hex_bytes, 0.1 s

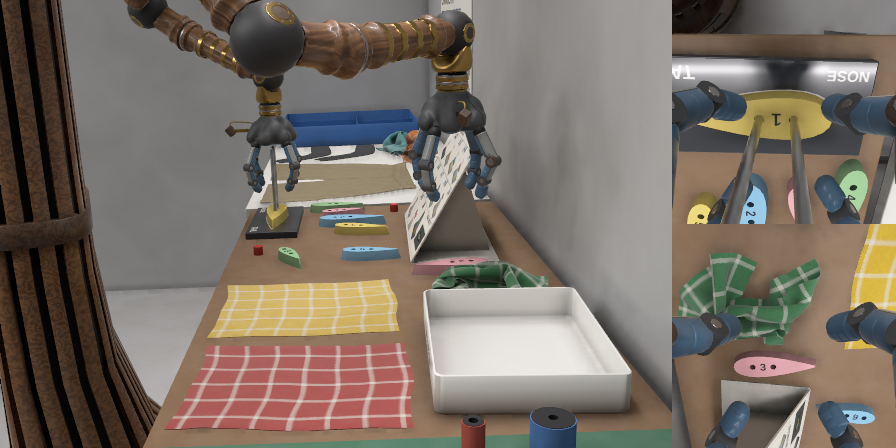R 208 313 1428, 0 100 0, -74 0 67, 100, tips 0 -60 179, 60 0 179, 0 60 179, -60 0 179. L -182 412 2016, 0 100 -1, -71 0 71, 91, tips 0 55 178, 55 1 178, 0 -56 178, -55 -1 178. Base. Camera 522, -1 26 97, 100 4 0

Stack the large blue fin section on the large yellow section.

8008008008008008007C480080080080080080080080080080080080080080080080080080085C800800800800800800800800800800800800800800800
